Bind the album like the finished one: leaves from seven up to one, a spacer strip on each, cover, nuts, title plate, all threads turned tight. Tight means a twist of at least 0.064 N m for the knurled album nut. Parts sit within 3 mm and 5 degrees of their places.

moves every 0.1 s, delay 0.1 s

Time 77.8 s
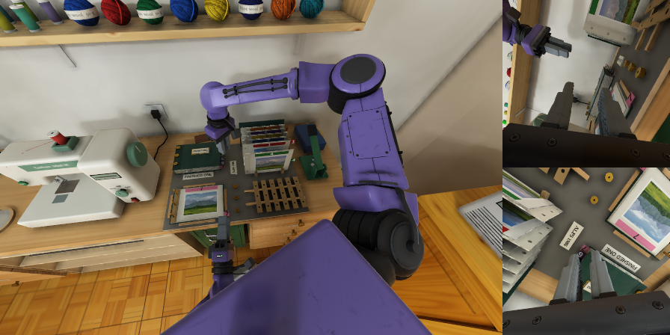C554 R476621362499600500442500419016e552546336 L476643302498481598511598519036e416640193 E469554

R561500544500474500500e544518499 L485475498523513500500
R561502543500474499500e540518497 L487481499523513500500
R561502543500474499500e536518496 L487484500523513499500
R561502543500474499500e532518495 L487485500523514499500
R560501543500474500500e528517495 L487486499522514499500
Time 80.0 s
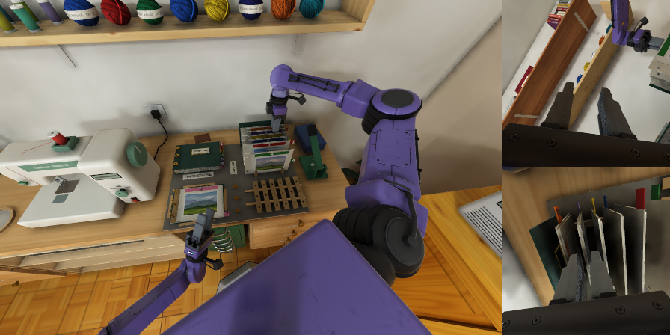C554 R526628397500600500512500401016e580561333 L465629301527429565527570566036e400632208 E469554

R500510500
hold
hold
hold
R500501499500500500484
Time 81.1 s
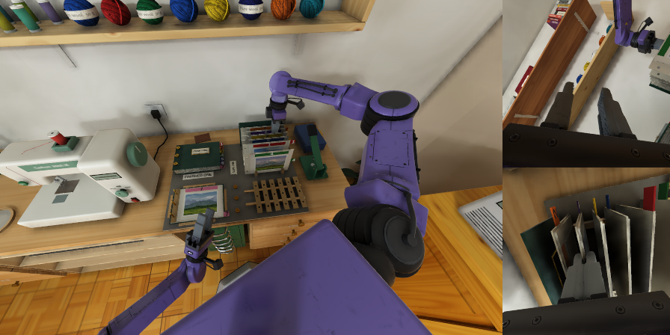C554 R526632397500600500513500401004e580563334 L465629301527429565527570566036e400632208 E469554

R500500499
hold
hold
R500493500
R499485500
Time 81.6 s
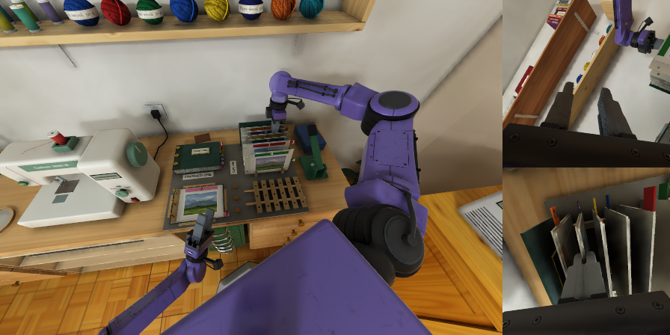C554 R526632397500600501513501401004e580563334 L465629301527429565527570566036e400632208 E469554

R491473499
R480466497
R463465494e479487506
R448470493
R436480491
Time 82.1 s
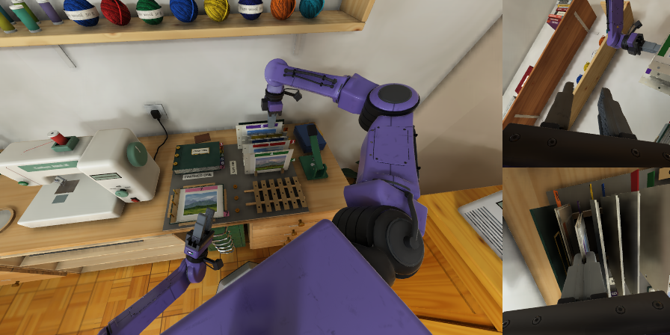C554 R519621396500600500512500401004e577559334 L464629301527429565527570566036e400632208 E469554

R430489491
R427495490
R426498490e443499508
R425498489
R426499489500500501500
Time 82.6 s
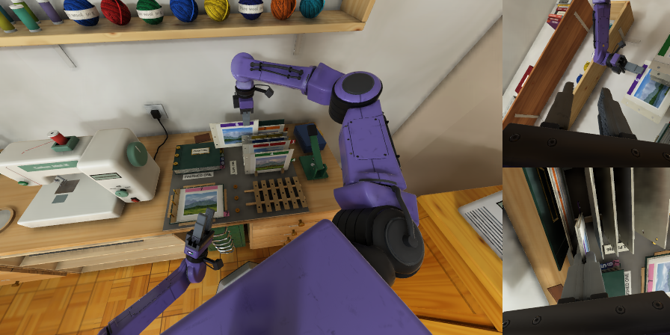C554 R489617393501600500512500401004e553555339 L465629301527429565527570566036e400632208 E469554

R428498487499500501500
R434498484498501501500
R451495473494504502500
R471492462488508502500
R490489452483511503500e509496501
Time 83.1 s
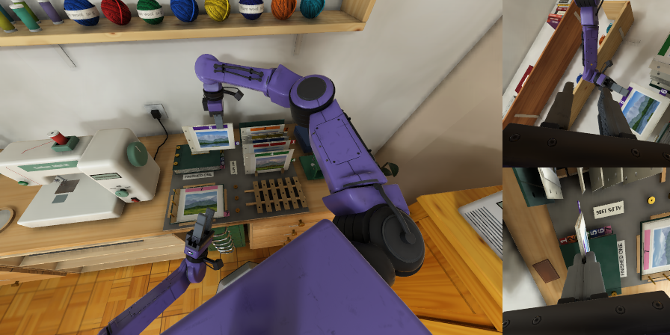C554 R467616386500600496510496401004e534556337 L465629301527429565528570566036e401632208 E469554

R501487446480512503500
R506486442479513503500
R508485440478513503500
R508484439477514503500
R509485440477514503500e534497502
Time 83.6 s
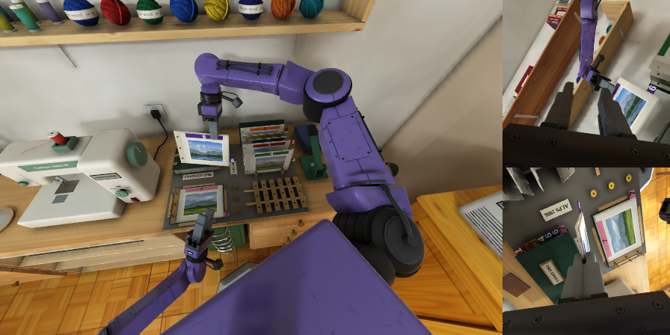C554 R466611362492594468493468406004e544552338 L465629301527429565527570566036e400632208 E469554

R509484440477514503500e536500501
R509484441477514503500e536501500
R508483441477514503500e536503499
R507483442477513503500e535505498
R506485449480512502500 L500498501
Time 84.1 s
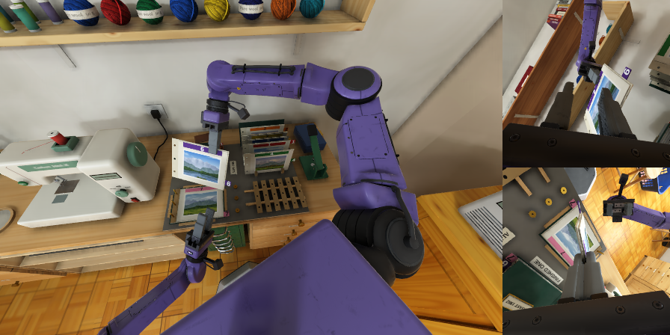C554 R469606341481582447479443420004e555552338 L465629301527429565527570566036e400631208 E469554

R505488458483510502500 L501496503
R504491473 L504489510
L507482516
L508479519
L508480518
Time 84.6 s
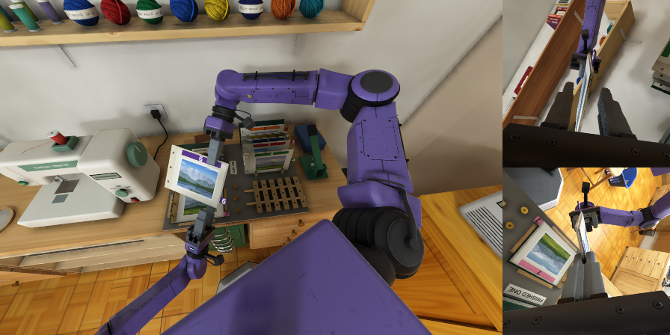C554 R470602328473571435473430434004e564553337 L466625304527429565527570566036e400631210 E469554

L506486513
L503492507
hold
hold
hold
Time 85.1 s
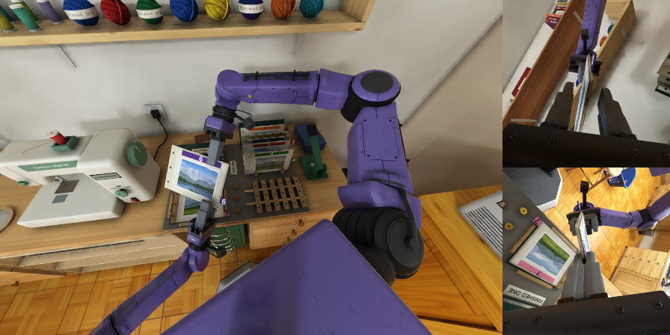C554 R470601328473571435473430434004e564553337 L468620308527429565527570566036e401631213 E469554

R500500500 L500500500500500500464
hold
hold
hold
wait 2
R500500500499500500526
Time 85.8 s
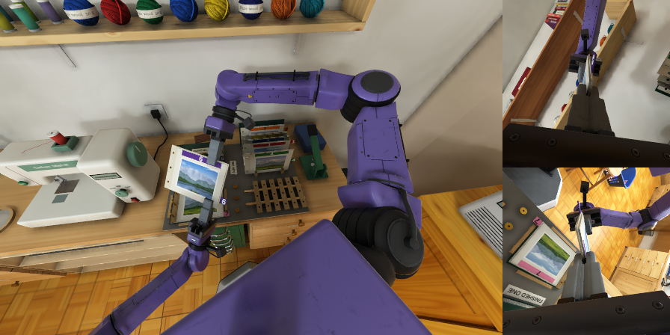C554 R470602328473571435473430434004e564553337 L468620308527429565528570566004e401631213 E469554

hold
hold
hold
R501497502 L500500499
R503493506
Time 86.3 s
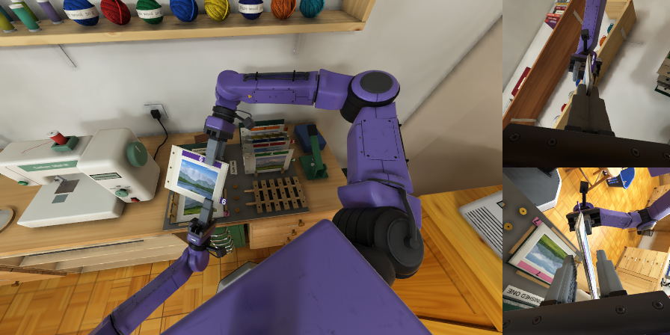C554 R470602328473571435473429435030e564554337 L468620308527429565528570565004e401631213 E469554

R506487512501501500500 L499503497499500500500
R510483517502502499500 L498507496498499500500
R513485518503506496500 L497511497494496500500
R516494515505511493500 L496513500489493500500
R519503511507515490500 L497515504483490501500
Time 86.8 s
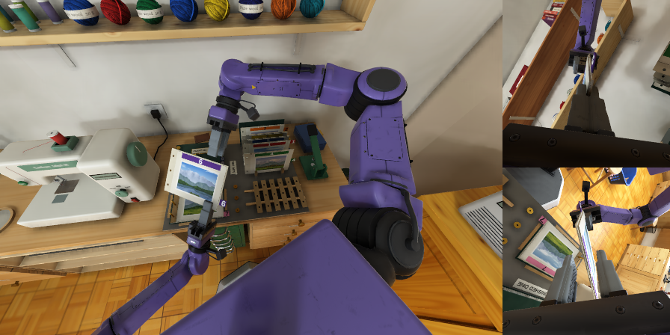C554 R473597333472573437469431435030e566552336 L467623307525432568526573563004e401632211 E469554

R520510507509517488500 L497516506480489501500
R521514505510519487497e525496490 L498516507479488501500
R522516504510520487500 L498517507478487501500
R522522503510520487500 L498517507478487501500
R523529500510520487500 L498517507478487501500
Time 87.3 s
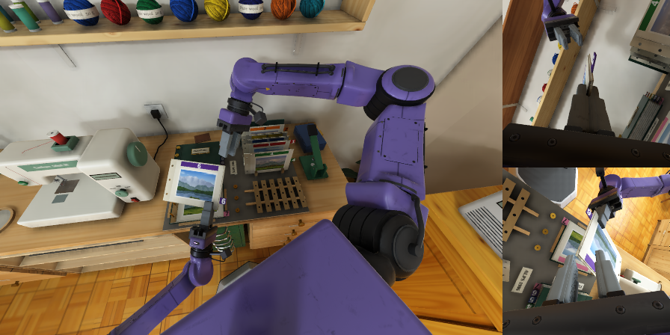C554 R481601336471584454443446438027e575549332 L466629310513454588517588544004e402633204 E469554

R523536498510519487500 L497517507478488501500
R523540496510520487500 L497517506477487501500
R524542495510520487500e515502493 L496517506478487501500
R524543494511520486500e512503495 L497517505478487501500
R525543494511519486500 L498519504481489501500
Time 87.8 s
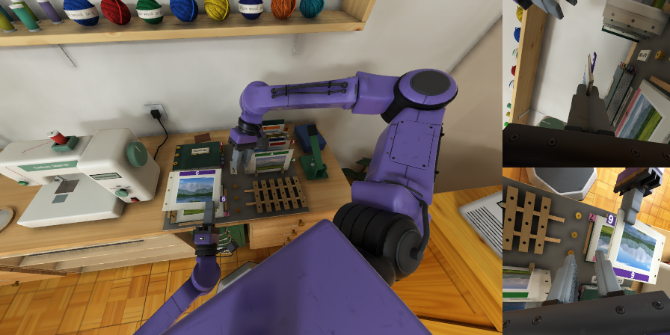C554 R491616335477594474419467452027e583549329 L464636313496483598510598518004e409637197 E469554

R525543494510519487500 L498522503485492500500
R525542494510520487500 L499523502490495500500
R525542494510520487500 L499522500
R524543494510519487500e492496504 L500516500
R522545495509517489500e486499507 L500510499
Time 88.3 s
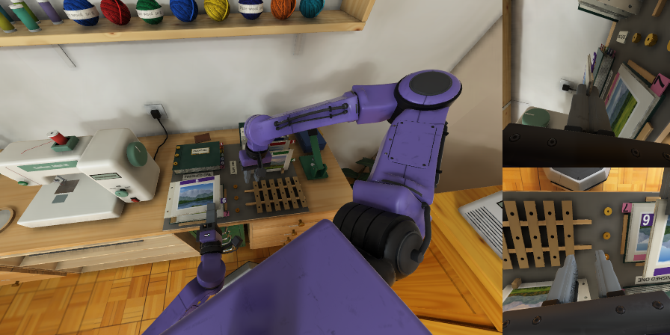C554 R501633333491599492404489473027e584549328 L464645314487499599509600502004e416640196 E469554

R517547496507513491500e482504511 L500504500
R511549497504508494500e480508513
R505542498e482512513
R502530499501502499500e488509509
R501517500
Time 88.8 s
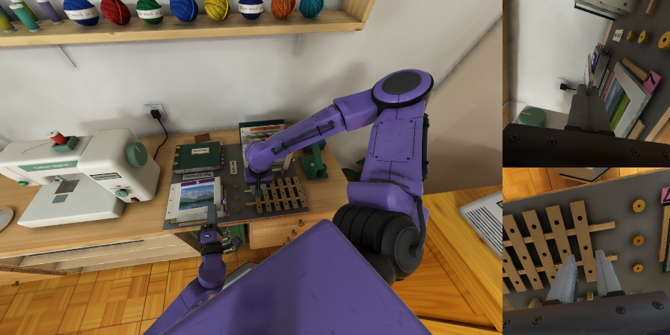C554 R506652331500600499401500486027e577551332 L464646314487500599509600501004e416640196 E469554

hold
hold
hold
hold
R500505499
R500511499
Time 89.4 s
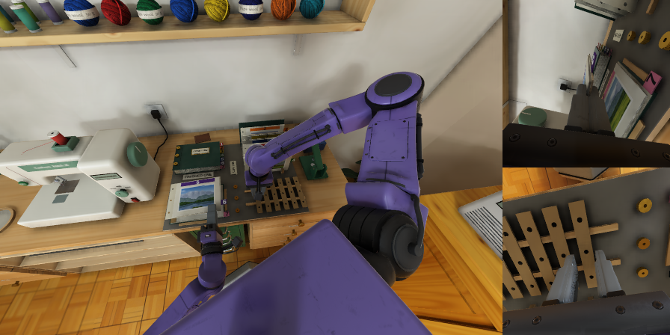C554 R506655332500600500401500487027e576553333 L464647314487500599509600501004e416640196 E469554

R500518499
R500521500
R500518500
R500513500
hold
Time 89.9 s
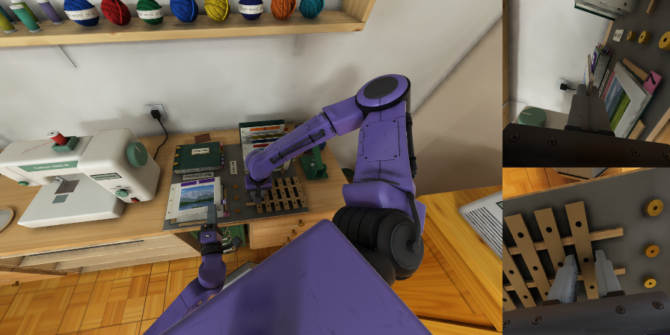C554 R506661331500600500401500487027e573555335 L464647314487500599509600501004e416640196 E469554

hold
hold
hold
R500500500500500500485
hold
hold
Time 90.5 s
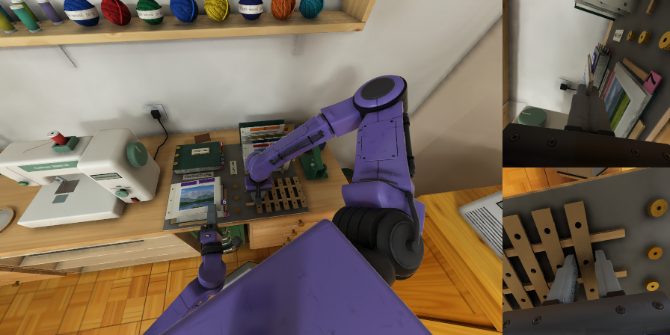C554 R506663331500600500401500487023e572556335 L464647314487500599509600501004e416640196 E469554

hold
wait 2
R500494500
R500485500e508496496
R500470500e514489491
R499456500e519485488
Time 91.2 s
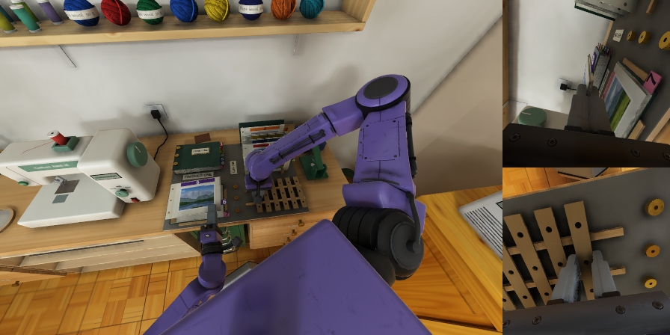C554 R506660331500600500401500487020e573555335 L464647314487500599509600501004e416640196 E469554

R496446498e517479486
R489444498e508476488
R474454495e484475496
R457468493e459476504
R441482491e439479509
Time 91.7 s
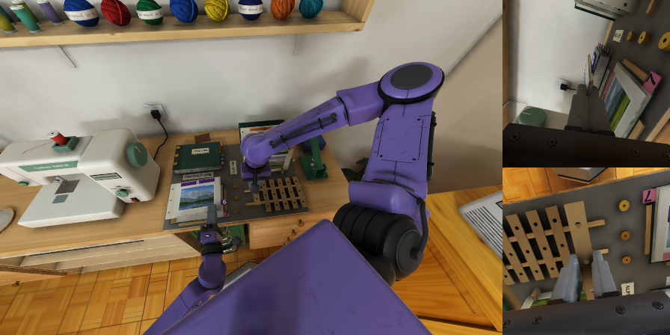C554 R499640331500600500401500487020e573545331 L463646314487500599509600501004e416640196 E469554

R432490489e429485509
R428494487e427491506
R426496486e427497503
R426501486e428504499
R426507486e430510496
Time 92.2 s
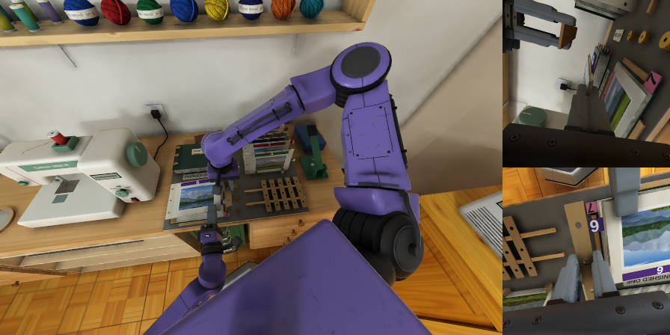C554 R475637327501600500401501487020e550541333 L464646314487500599509600501004e416640196 E469554

R427512487e431516493
R429515487e434521490
R434515488e440523488
R441514489e448523486
R457511493e462518488
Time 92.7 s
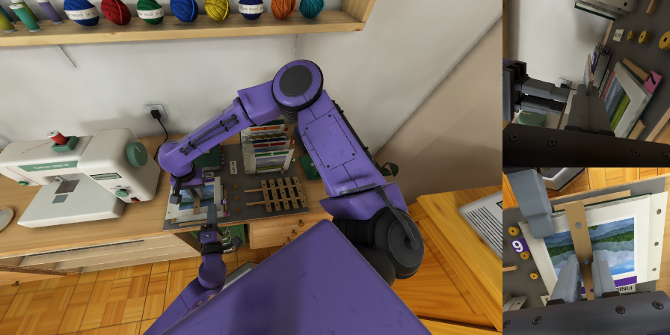C554 R448641322501600500401501487020e523547331 L464646314487500599509600501004e417640196 E469554

R474507496e477512492
Re491506497
hold
hold
hold
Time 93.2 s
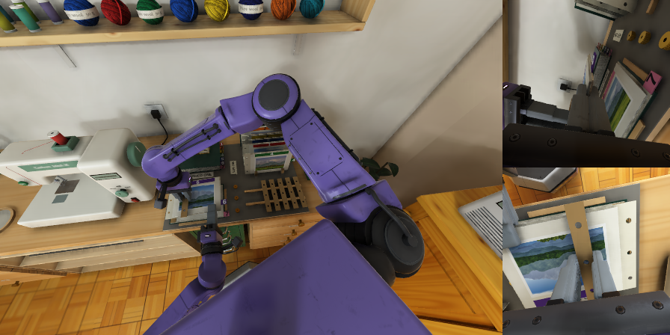C554 R439644320500600500401500487020e513551328 L464646314487500599509600501004e416640196 E469554

hold
L500501501
L500502502
R500500500 L500506502
L500509502
L500511501
L500511501
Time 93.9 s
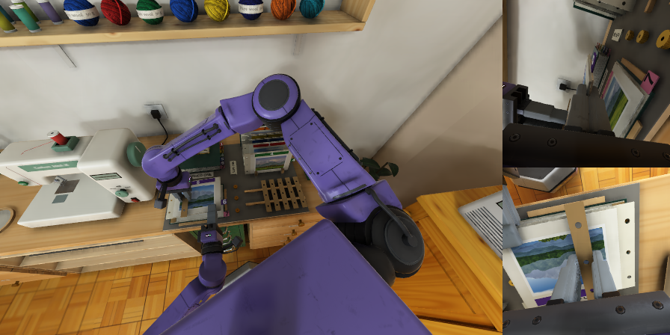C554 R439644321500600500401500487020e513551328 L464648315487500599509600501004e417640196 E469554

L500510500
hold
L500504500
hold
hold
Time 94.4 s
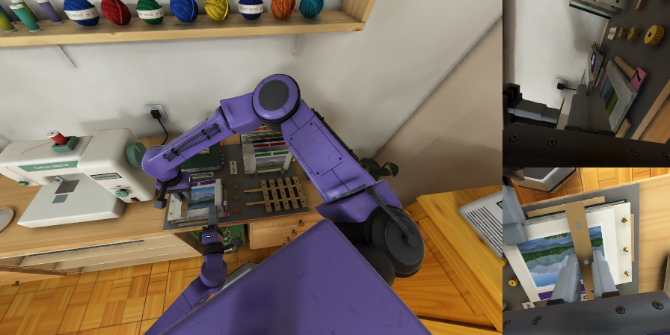C554 R439644321500600500401500487020e513551328 L464651315487500599509600501004e417641197 E469554

hold
L500504500
L500509500
L500514500
L500516500
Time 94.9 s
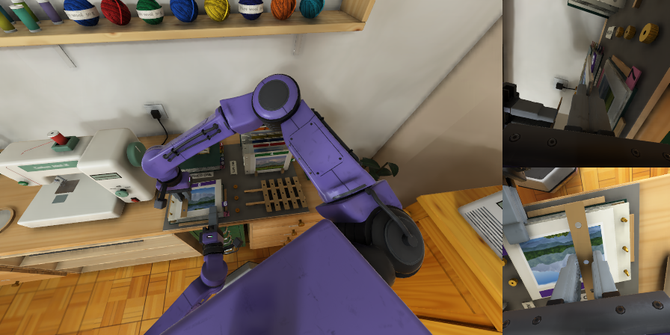C554 R439644321500600500401500487020e513551328 L463653315487500599509600501004e417641197 E469554

L500513500
L501508500500500500510
hold
hold
hold
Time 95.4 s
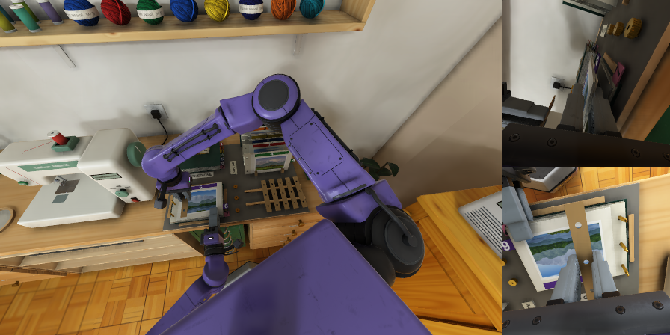C554 R439644321500600500401500487020e513551328 L464657315487500599509600502014e418641198 E469554

L501500499
L505500498
L511500497
L521500495
L530500493
L535499489
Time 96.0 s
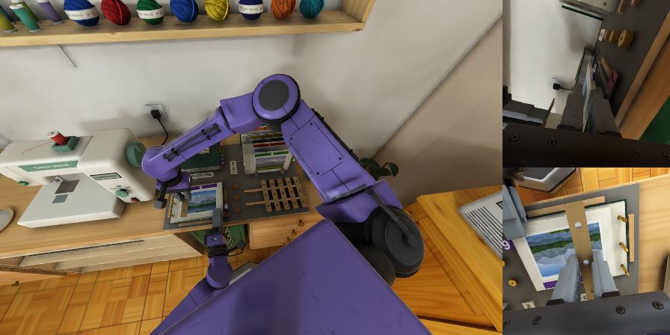C554 R439644321500600500401500487020e514551328 L468657314487500599509600501014e419642198 E469554

L536498484
L531497478
L523496474
L514496479
L506498488
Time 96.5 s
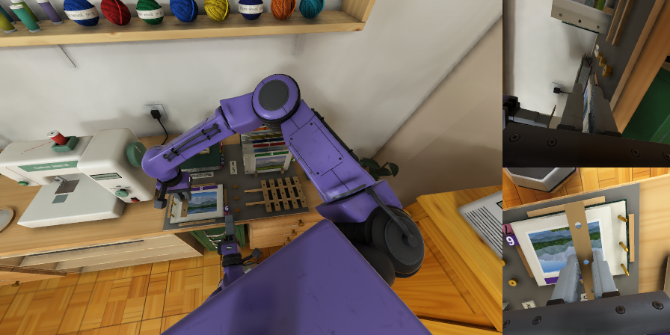C554 R439644321500600500401500487020e513551328 L480657306487500599509600501014e426644196 E469554

hold
hold
hold
hold
R492501501
R484503502
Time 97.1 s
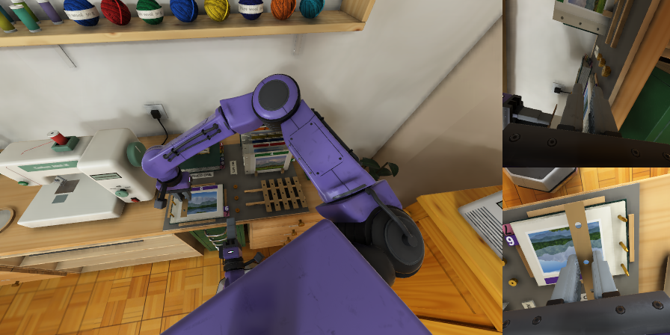C554 R439644321500600500401500487020e513551328 L481656304487500599509600501014e427643194 E469554

R470506503
R461508503
R459511503
R465513502
R476516502e482524489
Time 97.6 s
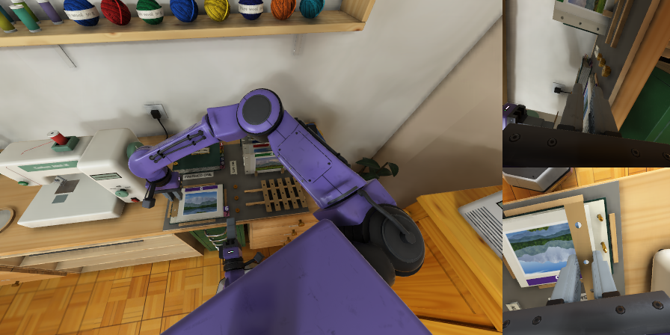C554 R428646322501600500401501487020e504557323 L481656305487500599509600501014e427643194 E469554

R488518501
R495517501
R499516500
R500514500
R500512500
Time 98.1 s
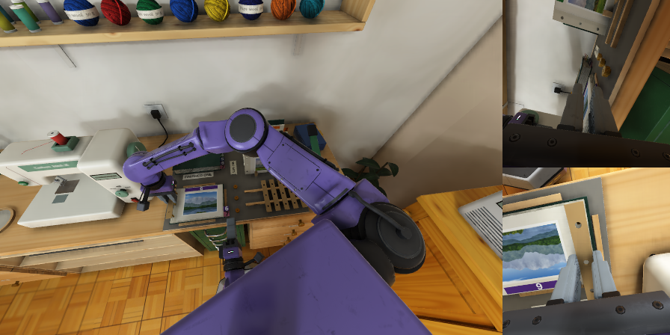C554 R422653322500600500401500487020e499565320 L481656304487500599509600501014e427643194 E469554

R500509500
R500506500
hold
hold
hold
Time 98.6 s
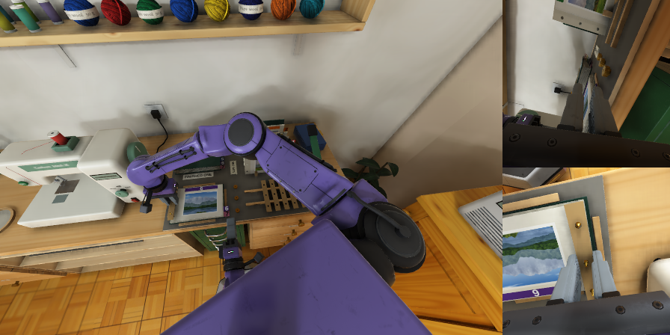C554 R422656322500600500401500487020e498567320 L481656305487500599509600501014e427643194 E469554

R500505500
R500509500
R500513500
R500513500
R500510500
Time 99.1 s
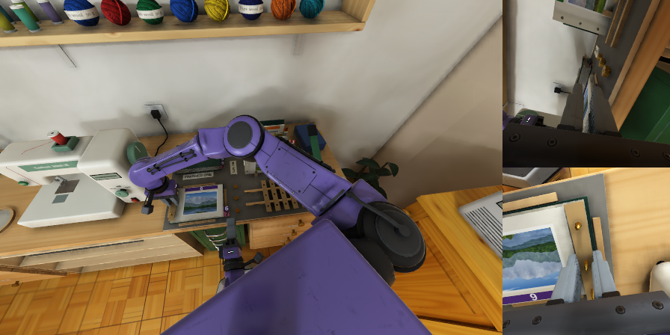C554 R422659322500600500401500487020e498568320 L481656305487500599509600501014e427643194 E469554

R500506500500501500510
R500502500500501500508
hold
hold
R500500500
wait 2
R500492500
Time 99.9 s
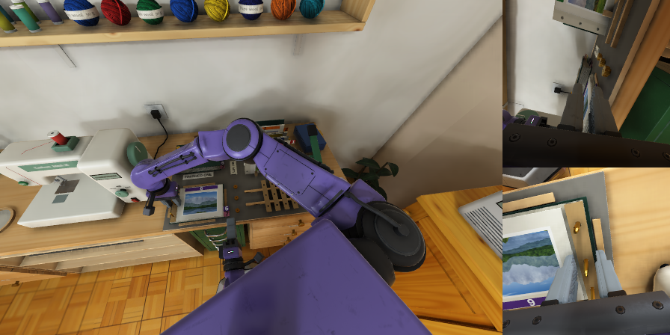C554 R422661322500600500401500488028e497570319 L481656305487500599509600501014e427643194 E469554

R501482500500499500488e504491504
R504468503500498500500e510480507
R510459506500495500500e518474512
R524457514500490500500e528469519
R538460522500484500500e541469526
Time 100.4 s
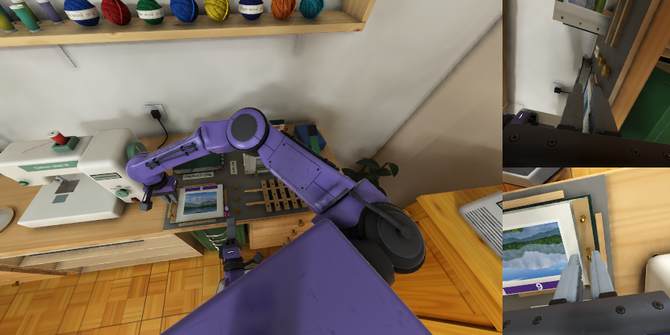C554 R423651324500600500401500485016e500565321 L481656305487500599509600502014e427643194 E469554

R549464528500480500500e551471529
R555467532500477500500e557476529
R557468533499476500500e560481526
R558469534500475499500e562485522
R559469534500475499500
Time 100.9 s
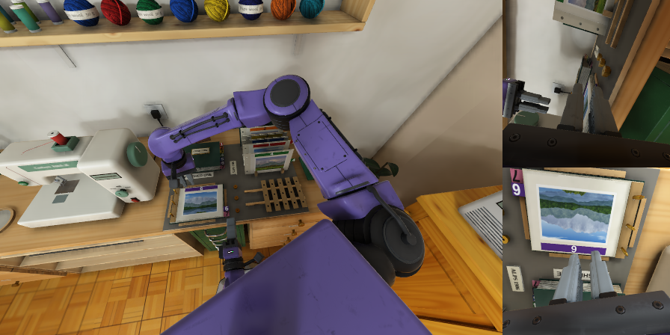C554 R443637335499600500409499458016e519554332 L481656305487500599509600501014e427643194 E469554

R559469534500475499500 L500499499501500500522
R559469534500475499500e563493509 L498492498503502500500
R560470534499475499500e562497506 L494483497507504500500
R560474534500475499500e561502503 L489470495512507500500
R560480535500474499500e559506500 L485460494516509500500
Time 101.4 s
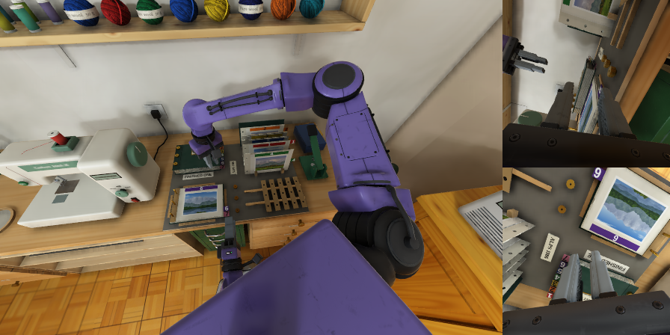C554 R466625348499600500429500430016e544550337 L480653304490496599509599505036e425643194 E469554

R560489535500474499500e556511498 L483456493520511500500
R561496536500474499500e554515496 L483459494521512499500
R562500536500474499500e551518494 L484467496522513499500
R563501536500474499500 L485475498523513499500
R562502536500474499500 L486481499523513500500
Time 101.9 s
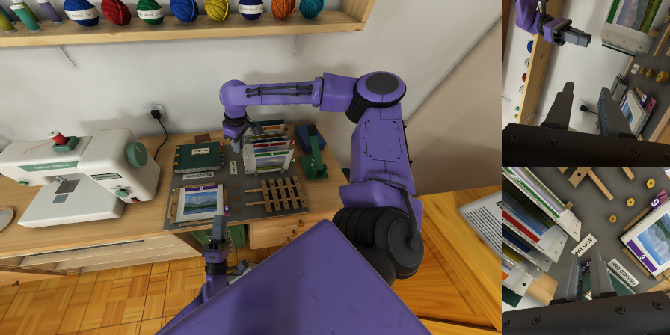C554 R492621364499600500461500408016e571555336 L473637302506466594513594533036e408636196 E469554

R562502536500474499500 L486484499523513500500
R562502536500474499500 L487485499523513500500
R561502535500474500500e533518487 L487486499522514499500
R559501534500475500500e529516487 L487487499522513499500
R555501531500477500500e524514488 L488488498520512500500
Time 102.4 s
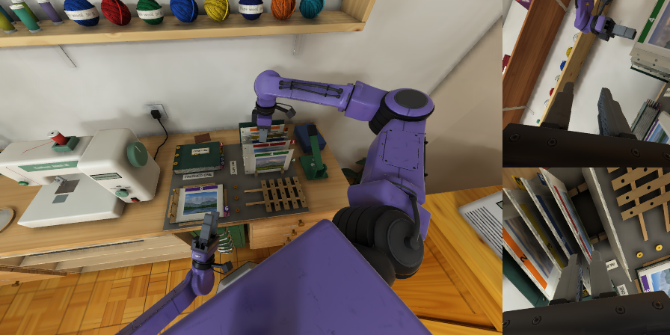C554 R514621376499600500493500400016e583560331 L468632301520442579521581555036e402633202 E469554

R542501524500482499500e517511491 L491491498515509500500
R528501516500488499500e509505495 L494494498510506500500
Re504504498
hold
L499499500
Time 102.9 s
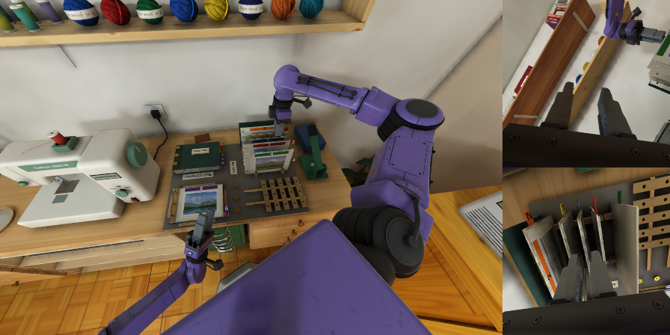C554 R528622384500600500513500401016e590564328 L465629301527429565527571565036e400631208 E469554

hold
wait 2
R500505499
R500511499
R501520499
R501526500
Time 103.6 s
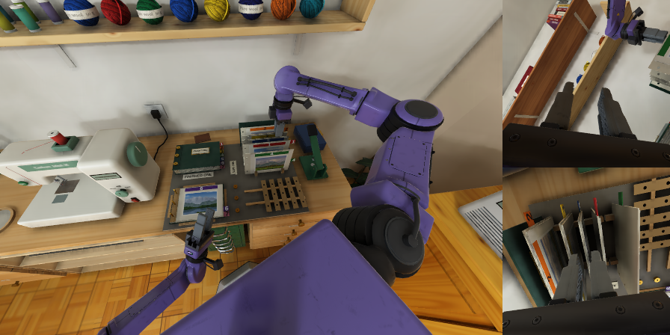C554 R528623384500600500513500401016e590565328 L465628301527429565527570565036e400631208 E469554

R500524500
R500519500
hold
hold
hold
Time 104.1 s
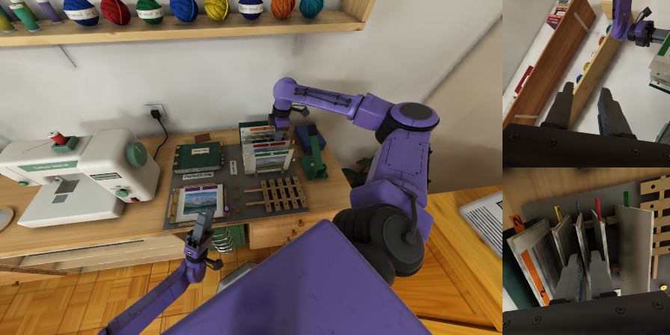C554 R528631384500600500513500401016e590567329 L465628301527429565527571565036e400631208 E469554

hold
R500500499500500500484
hold
hold
R500500500
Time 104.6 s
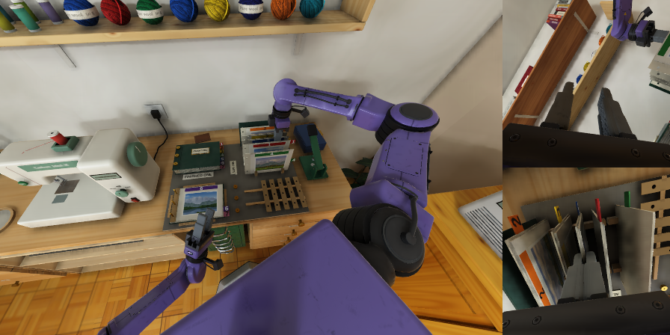C554 R528632384500600500513500401004e590567328 L465628301527429565527571565036e400631208 E469554

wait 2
R500493499
R499484499
R497468499
R494454499
R490441498
